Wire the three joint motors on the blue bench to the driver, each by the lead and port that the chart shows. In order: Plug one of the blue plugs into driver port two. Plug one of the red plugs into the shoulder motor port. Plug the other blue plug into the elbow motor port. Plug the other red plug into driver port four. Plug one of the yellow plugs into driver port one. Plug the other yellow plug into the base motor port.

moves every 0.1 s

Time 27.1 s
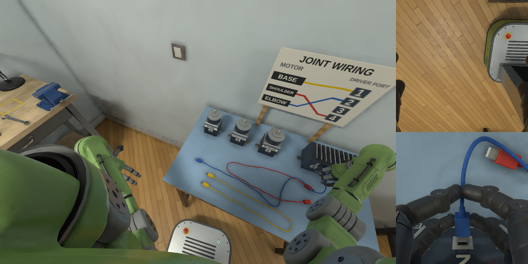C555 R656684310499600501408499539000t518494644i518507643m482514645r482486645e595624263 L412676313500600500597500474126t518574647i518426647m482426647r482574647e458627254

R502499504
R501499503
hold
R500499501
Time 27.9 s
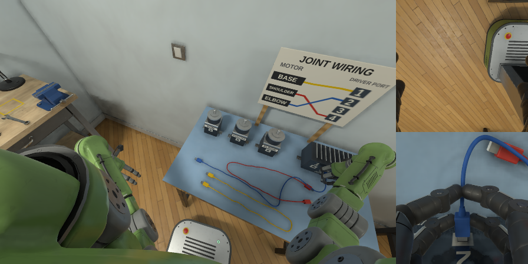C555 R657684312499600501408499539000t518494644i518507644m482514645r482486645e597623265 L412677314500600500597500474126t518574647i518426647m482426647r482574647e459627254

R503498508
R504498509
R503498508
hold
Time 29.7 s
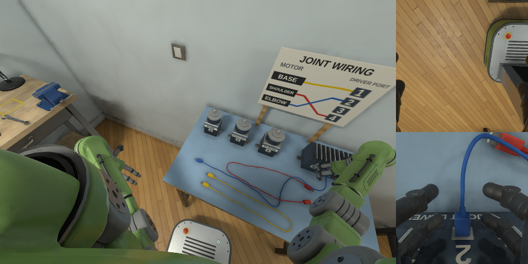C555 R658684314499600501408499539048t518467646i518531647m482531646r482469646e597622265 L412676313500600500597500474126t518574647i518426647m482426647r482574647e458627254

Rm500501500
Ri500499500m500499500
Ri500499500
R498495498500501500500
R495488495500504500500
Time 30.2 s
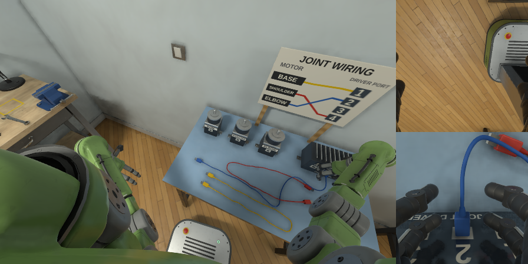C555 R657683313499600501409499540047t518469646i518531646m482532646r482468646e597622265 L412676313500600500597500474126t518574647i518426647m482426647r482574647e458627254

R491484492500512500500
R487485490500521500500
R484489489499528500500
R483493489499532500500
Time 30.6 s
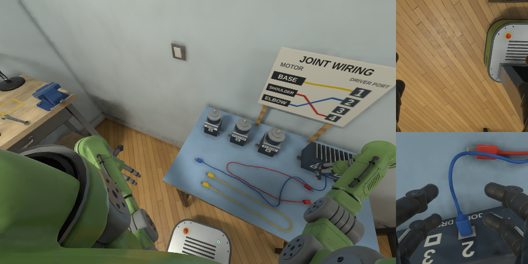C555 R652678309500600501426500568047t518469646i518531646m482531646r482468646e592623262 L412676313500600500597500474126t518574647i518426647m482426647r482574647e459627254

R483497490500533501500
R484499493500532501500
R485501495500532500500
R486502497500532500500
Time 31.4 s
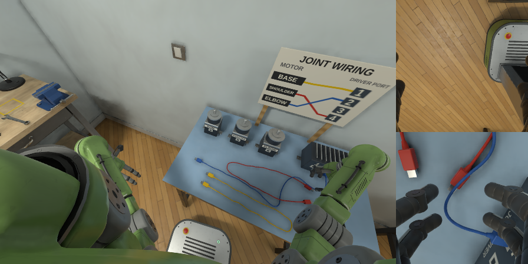C555 R641679307501600500513500599047t518469646i518531646m482531646r482469646e583624257 L412676313500600500597500474126t518574647i518426647m482426647r482574647e459627254

R490505503500532500500
R490506504500532501500
R491507504500532500500
R491508503500531500500
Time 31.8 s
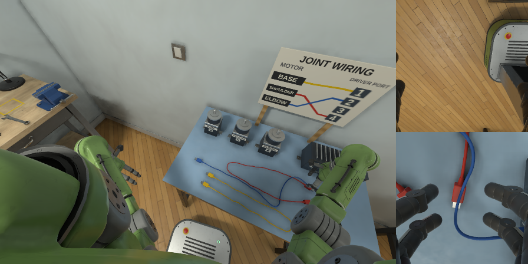C555 R637682308501600500557500582047t518469646i518531646m482531646r482469646e580623256 L412677313500600500597500474126t518574647i518426647m482426647r482574647e459627254

R492509503500528500500
R493510501500523500500
R494509500501516500500
R495509500501509500500
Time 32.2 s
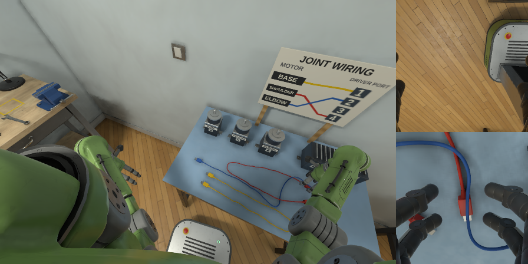C555 R635686309500600500578500562047t518469646i518531646m482531646r482469646e579623256 L412677313500600500597500474126t518574647i518426647m482426647r482574647e459627254

R496506500500504500500
hold
hold
hold
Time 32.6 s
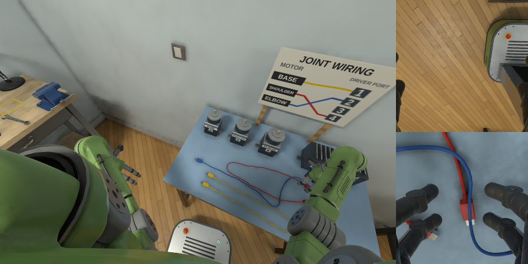C555 R634688309500600500580500560047t518469646i518531646m482531646r482469646e578624256 L412677313500600500597500474126t518574647i518426647m482426647r482574647e459627254

R496500499500498499500
R492500498499495499500
R487501495497493497500
R485501494495492496500
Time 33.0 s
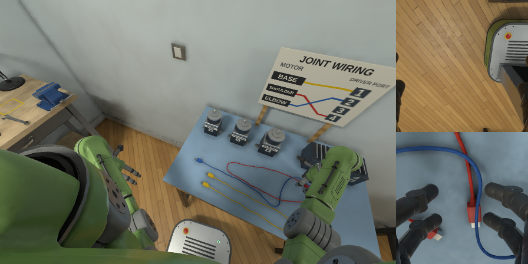C555 R630688308503600497575500566047t518469646i518531646m482531646r482469646e576625255 L412676313500600500597500474126t518574647i518426647m482426647r482574647e459627254

R483503494494491495500
R485504495494492494500
R489506497495495495500
R494507499496498497500
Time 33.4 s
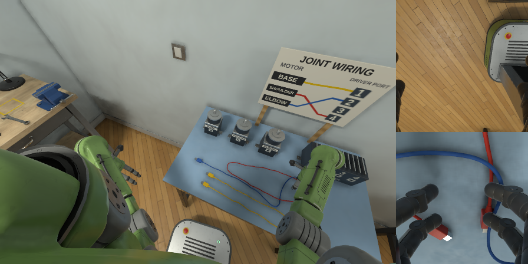C555 R625690307511599490568500573047t518469646i518531646m482531646r482469646e570627253 L412677313500600500597500474126t518574647i518426647m482426647r482574647e459627254

R498507500498500498500
R500505501
R502502502
R504500503
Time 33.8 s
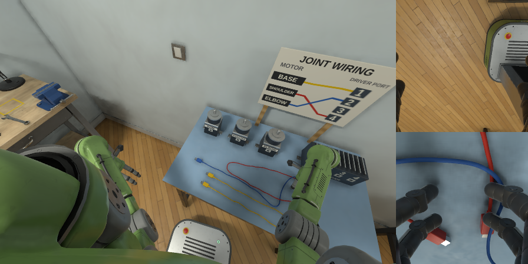C555 R626692308513599488568500573046t518469646i518531646m482531646r482469646e570628254 L412677313500600500597500474126t518574647i518426647m482426647r482574647e459627254

R505501504501500501500
R506502505503500503500
R505503503506500506500
R505504502508500508500
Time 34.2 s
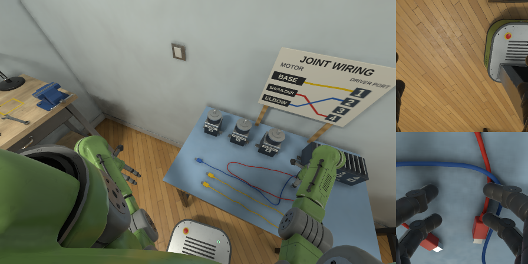C555 R628693310507600494568500573044t518469646i518529646m482531646r482469646e573627255 L412677313500600500597500474126t518574647i518426647m482426647r482574647e459627254

R506504503507500507500
R506503504505500505500i500503501m500500501
R507502506i500505502
R508501507i500507502
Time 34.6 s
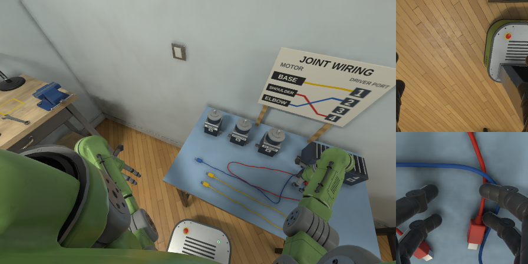C555 R631694313501600500568499573041t518469646i518526645m482531647r482469646e577626256 L412677314500600500597500474126t518574647i518426647m482426647r482574647e459627254

R509501505i500509502
R509501502i500509502
R507501497i500510502
R505502493i500510502
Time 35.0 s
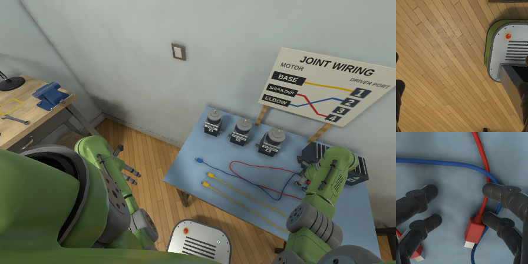C555 R634694313501600500568499573045t518469646i518530646m482531647r482469646e579626258 L412677313500600500597500474126t518574647i518426647m482426647r482574647e459627254

R503502492i500509502
R501502493m500500499
hold
hold
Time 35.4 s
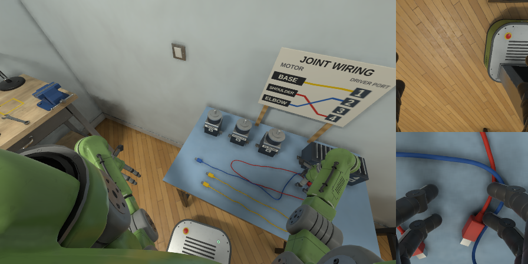C555 R634694312501600501568499573049t518469646i518534647m482531646r482469646e579626257 L412677314500600500597500474126t518574647i518426647m482426647r482574647e459627254

Ri500503501
hold
R501502497500500501500i500502501
R501501498503500505500
R502500499506501509500i500501501
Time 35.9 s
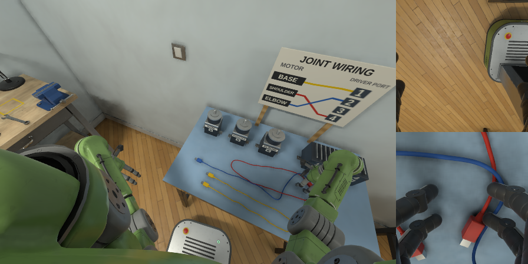C555 R634694311496600504568499573049t518469646i518534647m482531646r482469646e580626256 L412677314500600500597500474126t518574647i518426647m482426647r482574647e459627254

R503499499509502510500
R503499499509503510500i500500501
R504499501507508507500i500499500m500500501
R504500502504513503500i500497499
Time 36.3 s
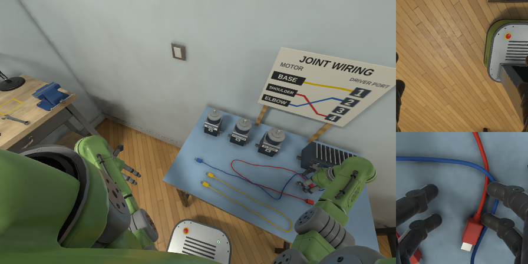C555 R635693312486598516574500567049t518469646i518534648m482529646r482469646e584624255 L412676314500600500597500474126t518574647i518426647m482426647r482574647e459627254

R504500502501517501500r500501501
R505500501500518500500i500498499m500502501
R505501499500516500500m500503501
R504501498500514500500
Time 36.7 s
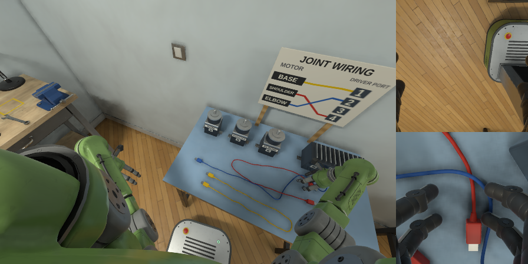C555 R638693313489597520588500548046t518469646i518531647m482530647r482469647e584624254 L412677314500600500597500474126t518574647i518426647m482426647r482574647e459627254

R503501497500511500500
R501501497500507500500r500501500
R500501497500503500500m500503500
R500501498500501500500
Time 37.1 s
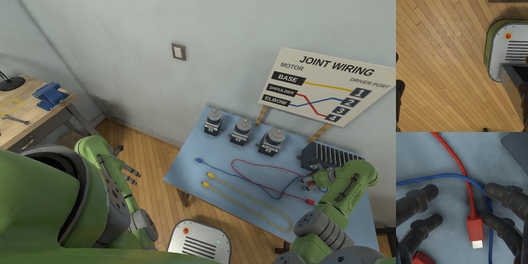C555 R638693312491597520592500540046t518469646i518531647m482531647r482469647e583624253 L412677314500600500597500474126t518574647i518426647m482426647r482574647e459627254

hold
hold
hold
R500500498500498500500t500504500i500495500m500496500r500505500
R501498497500497500500t500510500i500490500m500490500r500510500
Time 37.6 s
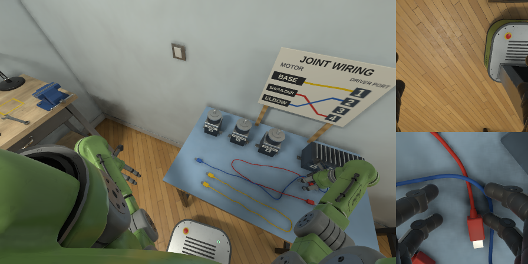C555 R638693312491597520592500540045t518469646i518531647m482531647r482470647e583624254 L412677314500600500597500474126t518574647i518426647m482426647r482574647e459627254

R501498496500494500500t500512500i500488500m500488500r500512500
R501499497500492500500t500512500i500488500m500488500r500513500
R501500497500492500500t500511500i500489500m500488500r500511500
R501500498500492500500t500507498i500489497m500489497r500511497
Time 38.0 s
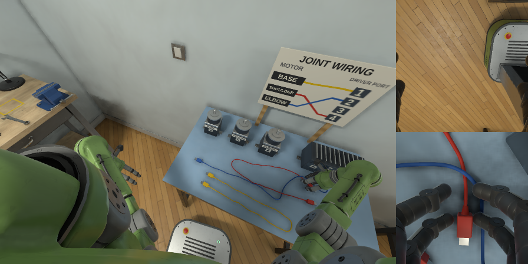C555 R639693311489597519587500549017t518484647i518517647m482518647r482484647e584624254 L412676313500600500597500474126t518574647i518426647m482426647r482574647e459627254

R501501498500493500500t500501500i500498500m500498500r500502500
R501501499500495500500t500502499i500495498m500494498r500506498
R501501500500497500500t500512496i500483493m500480492r500521491
R501501500500498500500t500523489i500469483m500467482r500534481
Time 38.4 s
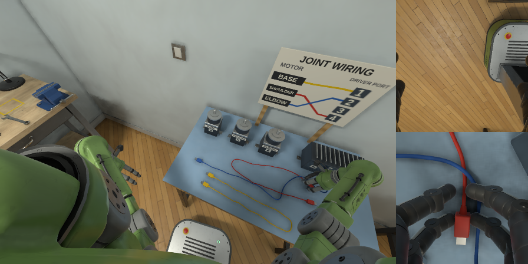C555 R640693311487598518583500556004t518489645i518509645m482515646r482486647e586624255 L412677313500600500597500474126t518574647i518426647m482426647r482574647e459627254

R501501500500499499500t500524487i500468479m500462477r500540475
R500501500498499498500t500517490i500476485m500466481r500536479
R499502501496500497500t500514493i500482490m500471486r500531484
R499502501494500496500t500511495i500485493m500475489r500527487
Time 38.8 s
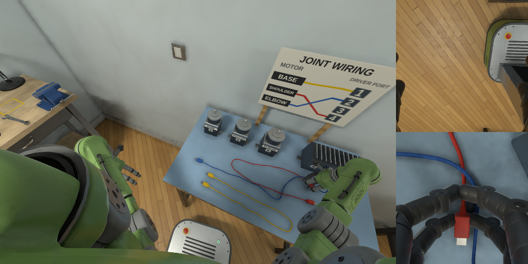C555 R640693311490598515582500557000t518493644i518503642m482514646r482486646e585624256 L412677314500600500597500474126t518574647i518426647m482426647r482574647e459627254

R499502501492500494500t500509496i500488494m500478490r500524489
R499502501491500494500t500495503i500508504m500498501r500502500
R499502501492500495500m500497501
R499502500495500496500
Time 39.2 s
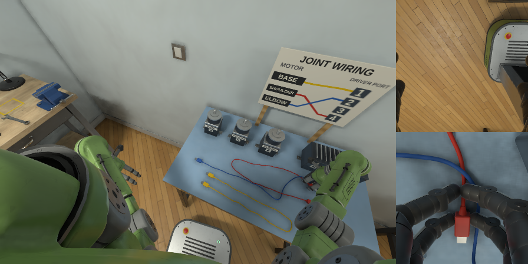C555 R640694312497600503582500557001t518490646i518508645m482515647r482485647e584623259 L412677314500600500597500474126t518574647i518426647m482426647r482574647e459627254

Rm500496500r500504499
Rt500499500i500503501m500495500r500505499
Ri500503501m500495499r500506499
Ri500504501m500494499r500507499
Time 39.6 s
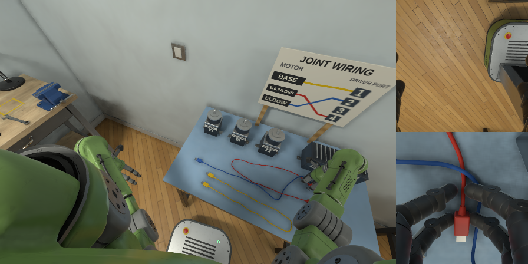C555 R640694312499600502582499557006t518488647i518511646m482515648r482484648e584623259 L412677313500600500597500474126t518574647i518426647m482426647r482574647e459627254

R499500500t500503500i500499501m500495499r500505499
R496490500t500505500i500496501m500496499r500503499
R491479502500499500500t500505500i500495500m500496499
R481469507500491500500t500505500i500493499m500496498
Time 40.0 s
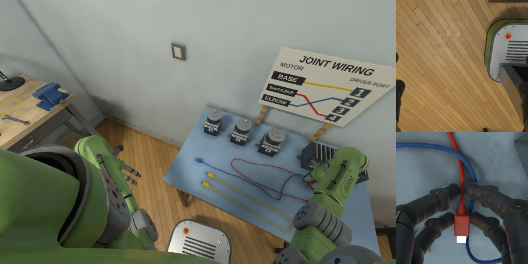C555 R638690312499600502582499558000t518492647i518509647m482515648r482484648e582622258 L412676313500600500597500474126t518574647i518426647m482426647r482574647e458627254

R470466511500481500500t500505500i500493499
R463470513500474500500t500506499
R460477514500471501500t500506499i500493499
R459485515499469501500t500504498i500493497m500492498r500509497
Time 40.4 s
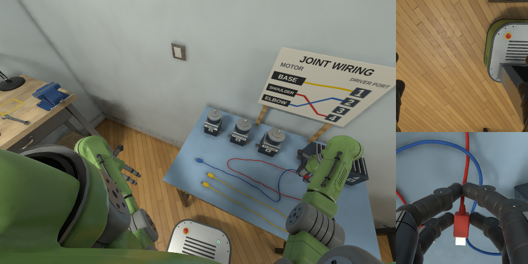C555 R624678317499600502558499581000t518495648i518507648m482515648r482484648e575620258 L412677313500600500597500474126t518574647i518426647m482426647r482574647e459627254

R460490515499468501500t500504497i500492496m500491497r500510496
R461494514500467501500
R462496513500468501500i500494497r500509497
R463496513500468501500t500504498i500494497
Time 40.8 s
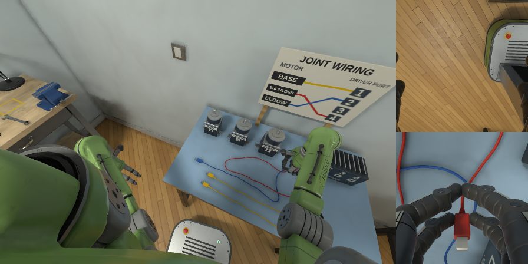C555 R608675323499600501515499599000t518494647i518506648m482514648r482485648e569620257 L412677313500600500597500474126t518574647i518426647m482426647r482574647e459627254

R464497512500468501500
R464498512500468501500i500494497
R464498512500468501500
R463498513500467501500i500495497
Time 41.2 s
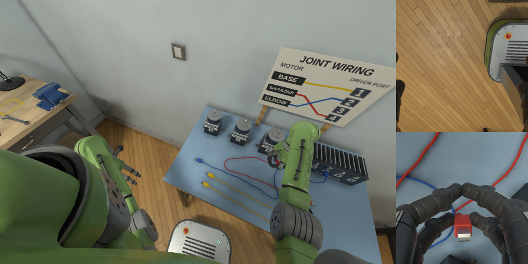C555 R593674329498600500467500595000t518494647i518506647m482514648r482485648e564621259 L412677313500600500597500474126t518574647i518426647m482426647r482574647e459627254

R463499513500468501500t500503498
R462499513500469501500
R459500514500469501500
R457500515500469501500
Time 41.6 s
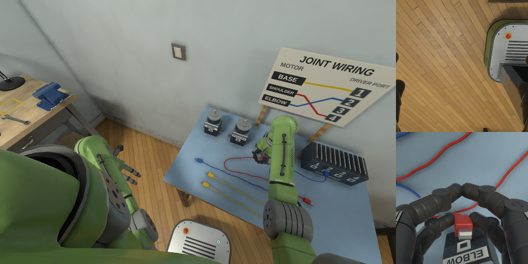C555 R576674335498600498428500570000t518494646i518506647m482514648r482485648e560622262 L412677313500600500597500474126t518574647i518426647m482426647r482574647e459627254

R455502517500470501500
R454505520500475501500
R455509522500480501500
R465514523500489501500i500496498
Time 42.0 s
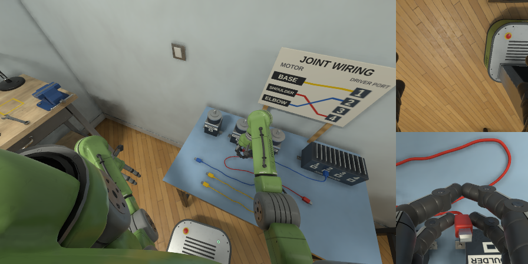C555 R557676343499600497408500538000t518494646i518506647m482514648r482485648e554621269 L412677313500600500597500474126t518574647i518426647m482426647r482574647e459627254

R478518522
R491516516501500500500t500502499
R500511510
R502505504
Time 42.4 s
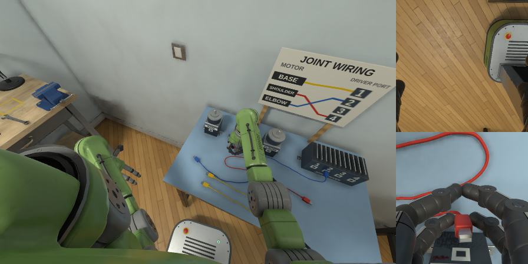C555 R551683350499600496406500535000t518494646i518507646m482514648r482485648e552622275 L412677313500600500597500474126t518574647i518426647m482426647r482574647e459627253

R502502500
hold
hold
hold
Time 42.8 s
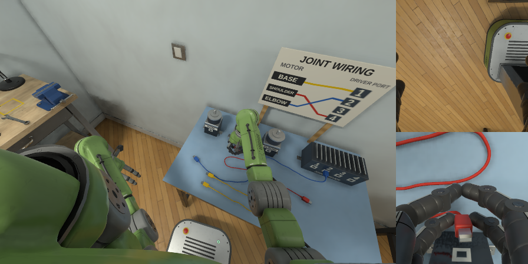C555 R551684351499600497406500535000t518494646i518507646m482514648r482485648e552622276 L412677313500600500597500474126t518574647i518426647m482426647r482574647e459627254

hold
hold
R501499498
Rt500502498
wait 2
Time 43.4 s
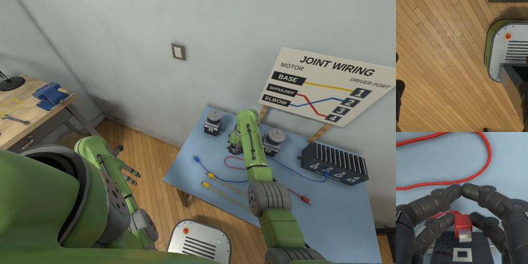C555 R552683351499600497406500535000t518493645i518506646m482514648r482485648e552622276 L412677313500600500597500474126t518574647i518426647m482426647r482574647e459627254

hold
hold
R500499496500493501500m500492497
R498499492499485501500t500500499i500500499m500493497r500507497
R497499489497478500500t500495500i500505500m500496498r500504498
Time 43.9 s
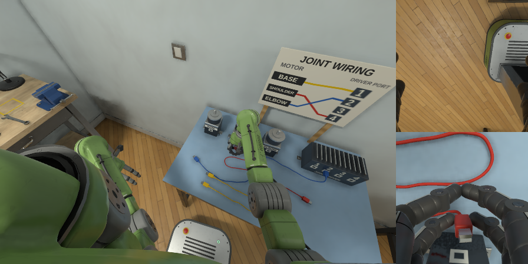C555 R551683349498600496403499526000t518493645i518506646m482515648r482485648e552622274 L412677313500600500597500474126t518574647i518426647m482426647r482574647e459627254

R496500488496473500500t500491501i500509501m500498499r500502499
R496500490495470500500
R495501492495468500500t500496501r500503499
R495501495494468499500i500502500m500496498r500504499
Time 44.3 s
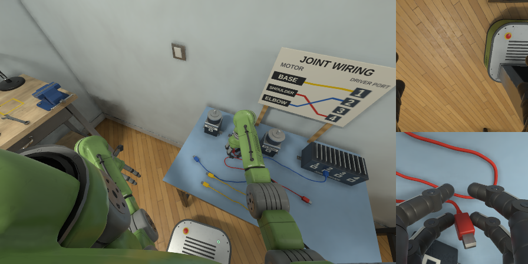C555 R550684346502599490401500483014t518485646i518514647m482516648r482484647e551623275 L412677313500600500597500474126t518574647i518426647m482426647r482574647e459627254

R495503497493469498500t500501500r500505499
R494503500493469497500i500499500m500495498r500506499
R493504501492470495500t500501500m500495498r500506498
R490507504492471493500m500494498r500506498
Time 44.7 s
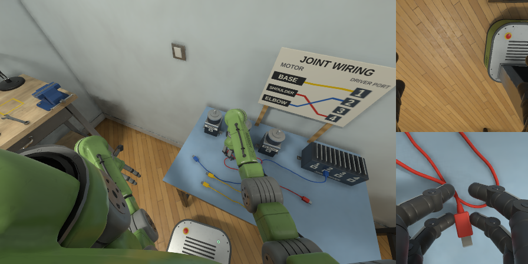C555 R547685345513597482419500441013t518486646i518514647m482515647r482484648e547622280 L412677313500600500597500474126t518574647i518426647m482426647r482574647e459627254

R488509507493473493500t500501500r500507498
R486509508495479495500i500499500r500507498
R486508507497485496500m500493498
R488506506r500507497
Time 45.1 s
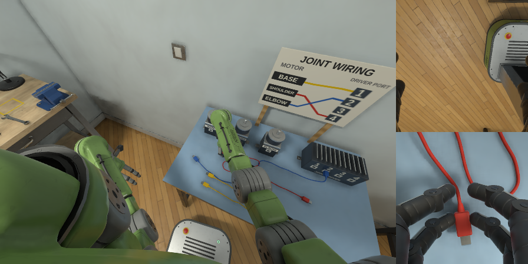C555 R542689348527594480442499419011t518487646i518514647m482515647r482485647e541621286 L412677313500600500597500474126t518574647i518426647m482426647r482574647e459627253

R491504505501498500500m500492497r500508497
R493504504
R493505504502500502500
R494504504503500504500m500491497
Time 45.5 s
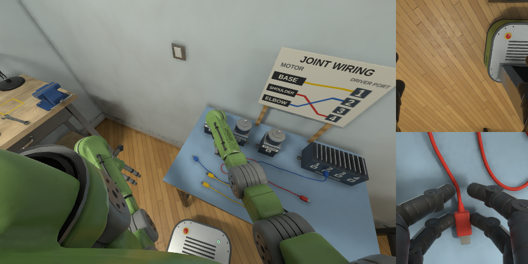C555 R539692351527594481443500418011t518487646i518513647m482515647r482485647e539620289 L412677313500600500597500474126t518574647i518426647m482426647r482574647e459627254

R495503503504500506500r500509497
R497503501505500506500
R498503500504500506500m500490496r500510496
R499502499503500504500
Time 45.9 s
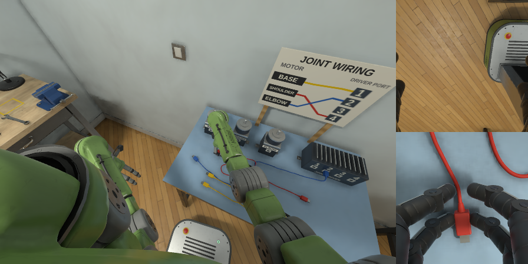C555 R537693352520597486444500417011t518487646i518513647m482515647r482485647e541622286 L412677313500600500597500474126t518574647i518426647m482426647r482574647e459627254

hold
Rm500490497r500511496
hold
Rt500498500i500502500m500492497r500509496
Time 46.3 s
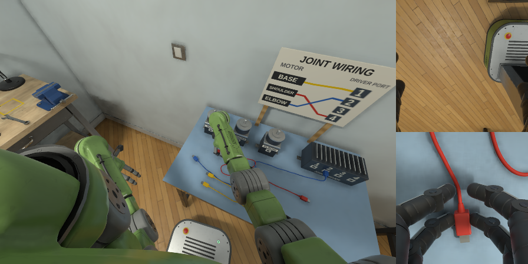C555 R536693353518598488444500417011t518487646i518513647m482515647r482485647e541623285 L412677313500600500597500474126t518574647i518426647m482426647r482574647e459627254

R501501499501500502500
R501502498502499504500r500508496
R502502498504498506500m500492497
R503503498505497508500
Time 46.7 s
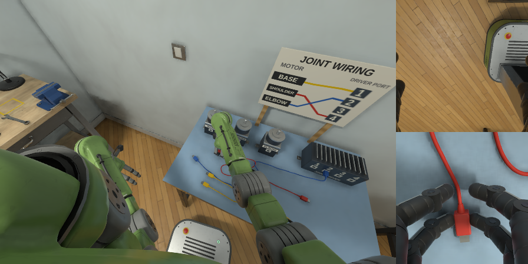C555 R537694353513599491445500416014t518485646i518515647m482515646r482485646e543625283 L412677313500600500597500474126t518574647i518426647m482426647r482574647e459627254

R503503498506497509500m500493497
R503503498506497509500
R503502498504497507500
R502502498502498504500m500493498r500508498
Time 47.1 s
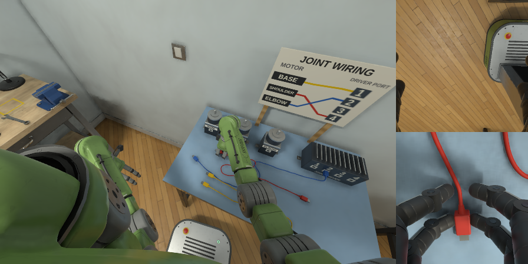C555 R537694353501600499449500414014t518485646i518515647m482515646r482485646e546629277 L412677313500600500597500474126t518574647i518426647m482426647r482574647e459627254

R501501498501499502500
Rr500507498
Rm500493498
Ri500501500r500507498
Rt500502500i500497500m500497499r500503499
Rt500504500i500495500m500500501r500500501
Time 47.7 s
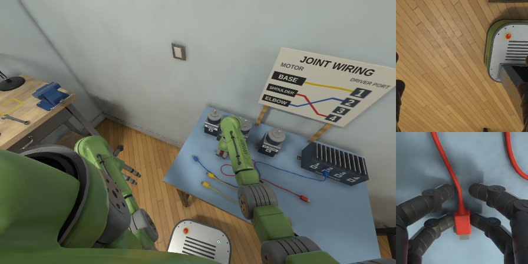C555 R537694353500600500450500414014t518485646i518515647m482515646r482485646e547630276 L412677313500600500597500474126t518574647i518426647m482426647r482574647e459627254

Rt500504500m500501500r500499500
Rt500504500i500495500
Rt500504500i500495500
Rt500504500i500495500
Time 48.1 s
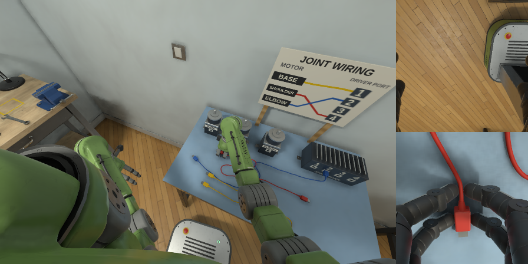C555 R537694353500600500450500414003t518490646i518509647m482517646r482484646e547630276 L412677313500600500597500474126t518574647i518426647m482426647r482574647e459627254

R501501499t500504500i500495500
Rt500505500i500494500
Rt500506499
Rt500505499i500493499
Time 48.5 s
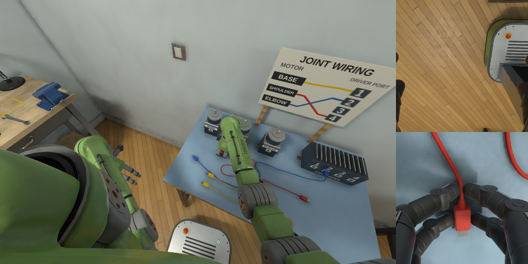C555 R537694353500600500450500414001t518491648i518509648m482517646r482483646e547630276 L412677314500600500597500474126t518574647i518426647m482426647r482574647e459627254

Rt500513494i500482492m500485495r500515495
Rt500523487i500468480m500470485r500530485
Rt500531479i500458468m500460475r500540475
Rt500531480i500458469r500538476
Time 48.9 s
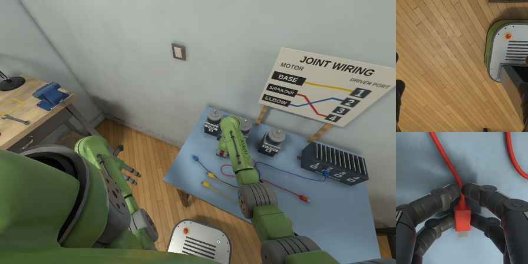C555 R537694353500600500450500414000t518492647i518507647m482514646r482486646e547630276 L412677314500600500597500474126t518574647i518426647m482426647r482574647e459627254

R501501498500501500500i500459470m500462476
R501496498500505500500
R503490498500510500500
R504486498501518500500
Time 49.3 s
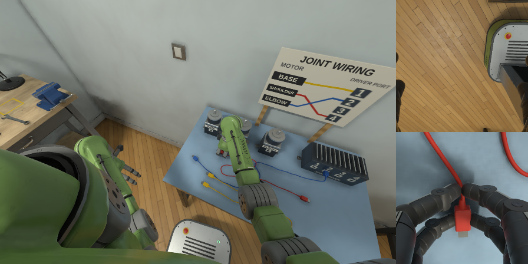C555 R538693352500600500444500417000t519493647i518507647m482514646r482487646e547629276 L412677313500600500597500474126t518574647i518426647m482426647r482574647e459627254

R504485497500525500500
R505487496500529501500
R505487497500530501500
R506490496500530500500e502498498
